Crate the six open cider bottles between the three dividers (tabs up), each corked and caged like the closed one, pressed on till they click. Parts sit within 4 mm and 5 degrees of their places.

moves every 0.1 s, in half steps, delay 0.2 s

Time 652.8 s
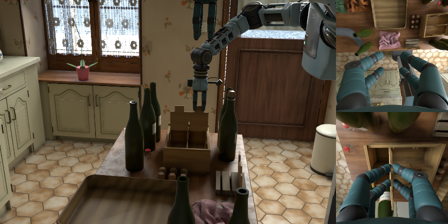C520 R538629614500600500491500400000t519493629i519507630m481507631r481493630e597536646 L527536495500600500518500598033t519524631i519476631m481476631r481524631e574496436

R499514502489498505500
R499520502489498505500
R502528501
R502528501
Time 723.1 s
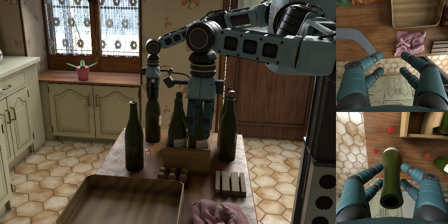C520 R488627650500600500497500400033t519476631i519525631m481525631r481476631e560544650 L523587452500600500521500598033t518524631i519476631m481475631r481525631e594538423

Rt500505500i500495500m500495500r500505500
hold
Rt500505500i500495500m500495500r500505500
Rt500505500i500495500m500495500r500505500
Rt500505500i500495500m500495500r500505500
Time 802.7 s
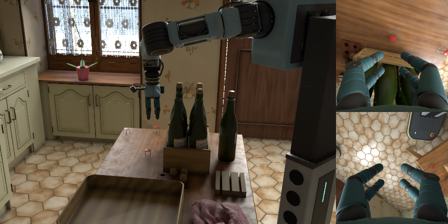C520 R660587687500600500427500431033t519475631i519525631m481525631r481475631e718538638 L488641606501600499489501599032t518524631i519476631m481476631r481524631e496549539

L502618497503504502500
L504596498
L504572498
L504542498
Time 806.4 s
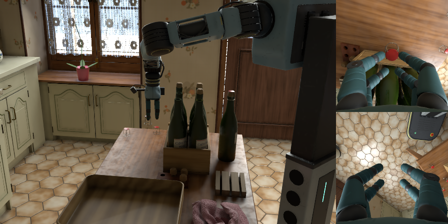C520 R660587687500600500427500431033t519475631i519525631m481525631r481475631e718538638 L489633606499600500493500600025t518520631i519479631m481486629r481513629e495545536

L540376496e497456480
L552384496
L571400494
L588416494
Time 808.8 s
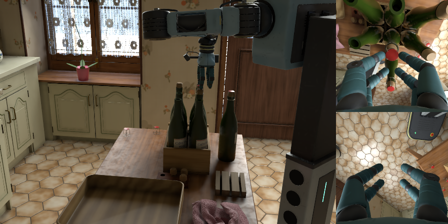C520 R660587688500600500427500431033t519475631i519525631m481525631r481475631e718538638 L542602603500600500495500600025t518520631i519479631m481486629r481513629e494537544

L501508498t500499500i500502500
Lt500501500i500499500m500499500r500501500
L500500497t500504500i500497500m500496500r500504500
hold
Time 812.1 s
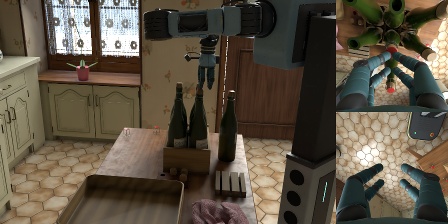C520 R661587687500600500427500431033t519475631i519525631m481525631r481475631e718538638 L543602603498600501495499600002t519508630i519490630m481490631r481509631e495537545

L498534496t500493497i500511496m500513494r500487494
L498522496t500488495i500518492m500519490r500481489
L498510496t500482491i500527485m500526483r500474482
L499494494t500481490i500528482m500529479r500470478
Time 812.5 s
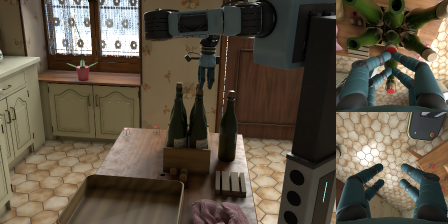C520 R661587687500600500427500431033t519475631i519525631m481525631r481475631e718538638 L543602603497600501496499600000t519507628i519493628m481494629r481505629e495537545

L500484493t500483491i500526483m500528480r500471480
L500482493t500491495i500517490m500519488r500481488
Lt500507501i500498500m500499498r500502498
Lt500518503i500483503m500483502r500518502
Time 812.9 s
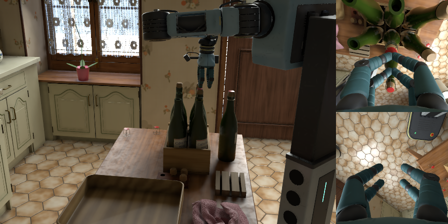C520 R660587688500600500427500431033t519475631i519525631m481525631r481475631e718538638 L542601603500600500495500600000t519505628i519495627m481495629r481504629e494537544

Lt500517503i500481503m500482502r500519502
Lt500512502i500485503
L500500497
Li500497501m500497501
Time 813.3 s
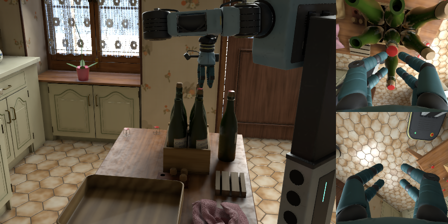C520 R661587688500600500427500431033t519475631i519525631m481525631r481475631e718538638 L542600603500600500495500600027t519522631i519479630m481479630r481521630e494537544

L501502496
L501508496
L500518497
L500522497
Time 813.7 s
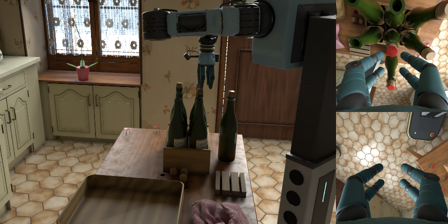C520 R660587687500600500427500431033t519475631i519525631m481525631r481475631e718538638 L542600603500600500495500600031t519524631i519477631m481476631r481524631e494537544

L500520497
L501512498
L501506498
hold
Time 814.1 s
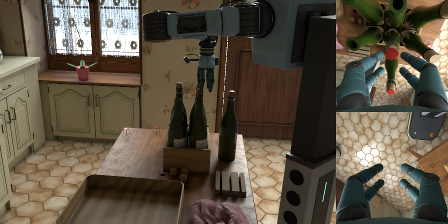C520 R660587688500600500427500431033t519475631i519525631m481525631r481475631e718538638 L542604603500600500495500600031t519524631i519477631m481476631r481524631e495538544

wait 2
Lt500495501i500505500m500506500r500496501
Lt500495501
Lt500495500i500506500m500506500r500496500
Lt500499500i500500499m500505500r500495500
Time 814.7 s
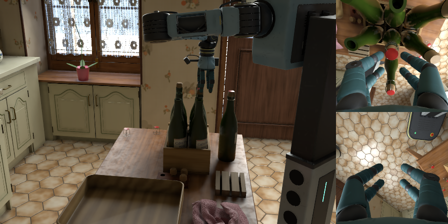C520 R660587688500600500427500431033t519475631i519525631m481525631r481475631e718538638 L542604603500600500495500600030t519523631i519477631m481477631r481523631e495538544

Lt500496499i500505499m500503499r500497499
Lt500493498i500509497m500506498r500494498
L500498497
L500494497i500510498r500495499
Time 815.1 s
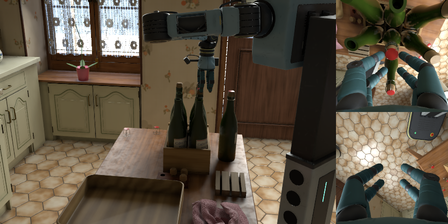C520 R660587688500600500427500431033t519475631i519525631m481525631r481475631e718538638 L542604603500600500495500600026t519520632i519478632m481484631r481518631e495538544

L500490497
L500486497
L501486496
hold
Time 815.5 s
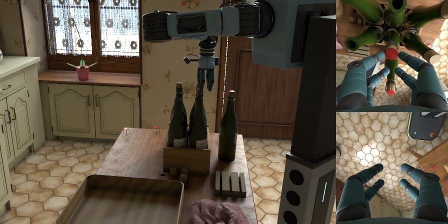C520 R660587688500600500427500431033t519475631i519525631m481525631r481475631e718538638 L542604603500600500495500600025t519519632i519479632m481488630r481513629e495538544

Lt500494499i500509497m500502500r500499500
Lt500496499
Lm500502500r500498500
Li500502499r500501500
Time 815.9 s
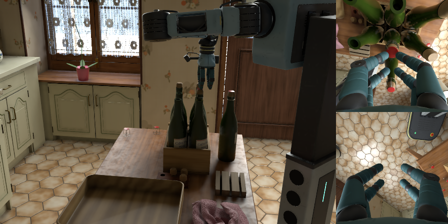C520 R661587687500600500427500431033t519475631i519525631m481525631r481475631e718538638 L543602603500600500495500600012t519514630i519486630m481489629r481512629e495538544

L500500497t500499500i500501500m500499501
Lm500498501r500503501
Li500501500m500497501
L498502496t500501500i500499500r500502501
Lm500498500
Lm500498500r500502500
hold
Lt500499500i500501500m500501500r500499500
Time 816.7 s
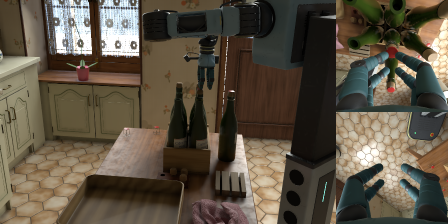C520 R661587688500600500427500431033t519475631i519525631m481525631r481475631e718538638 L542602603500600500495500600012t518514630i519486630m481487630r481514630e494538544

L500498497t500498500i500502499m500503499r500497499
L500486497t500501500i500499500m500500499r500500499
L500470497t500507501i500494501m500493501r500506501
L500456497t500510500i500490501m500488501r500511501
L501448496t500509500i500491501m500489501e498474499
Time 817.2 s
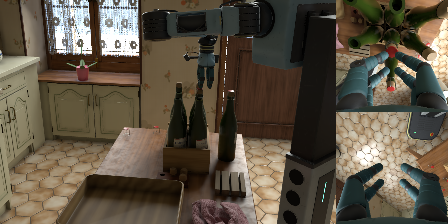C520 R660587688500600500427500431033t519475631i519525631m481525631r481475631e718538638 L542601603500600500495500600013t518514630i519486630m481487630r481514630e494537544

L500452497t500505500e498476499
L500460497e500478503
L500476497
hold
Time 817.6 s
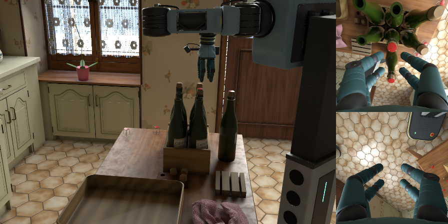C520 R661587687500600500427500431033t519475631i519525631m481525631r481475631e718538638 L542592603500600500495500600032t518524631i519476631m481476631r481524631e494533543

hold
hold
hold
B500500506
B500500517
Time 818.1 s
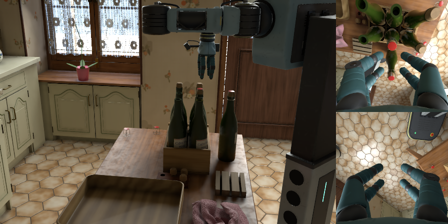C520 R660587688500600500427500431033t519475631i519525631m481525631r481475631e718538638 L542590603500600500495500600032t518524631i519476631m481475631r481524631e494532543

B500500529
B500500540
B500501550
B500501559
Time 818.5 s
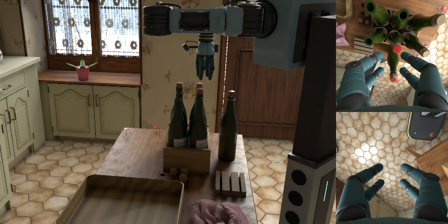C520 R650587690500600500433500426033t519475631i519525631m481525631r481475631e712538645 L539590597500600500487500599032t518524631i519476631m481475631r481524631e496532533

B500501566
B500500571
B500500575
B500501577
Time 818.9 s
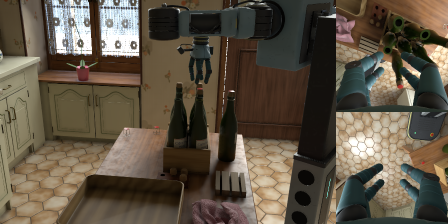C520 R627587693500600500447500415033t519475631i519525631m481525631r481475631e698538657 L534590582500600500471500596032t518524631i519476631m481475631r481524631e501532516

B500501576
B500501574
B500500570
B500500564
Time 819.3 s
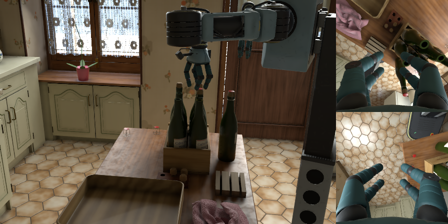C520 R596587691500600500468500405033t519475631i519525631m481525631r481475631e674538672 L530590561500600500449500586032t518524631i519476631m481475631r481524631e514532489

B500500556
B500501547
B500501536
B500500525
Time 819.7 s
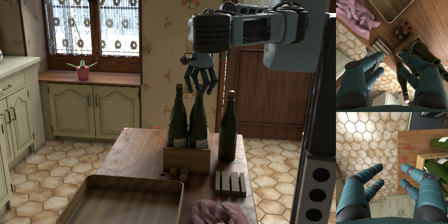C520 R572587684500600500486500401033t519475631i519525631m481525631r481475631e650538681 L532590544500600500434500575032t518524631i519476631m481475631r481524631e529532470

B500500513
hold
hold
hold
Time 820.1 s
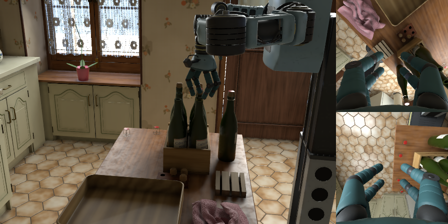C520 R563587680500600500492500400033t519475631i519525631m481525631r481475631e640538683 L533590538500600500429500571032t518524631i519476631m481475631r481524631e537532462

hold
hold
L500508497500508500500t500503500i500497500m500498500r500503500
L498520499500518500500
L497532500500528500500m500498500
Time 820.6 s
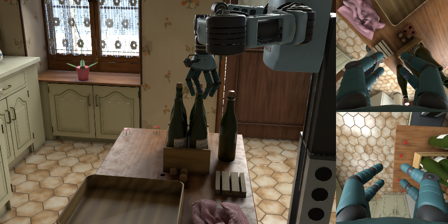C520 R564587681500600500492500400033t519475631i519525631m481525631r481475631e640538683 L533590539500600500430500571032t518524631i519476631m481475631r481524631e537532462

L496540499500536500500
L493546500502542501500
L493548500502544501500
L493550500502544501500
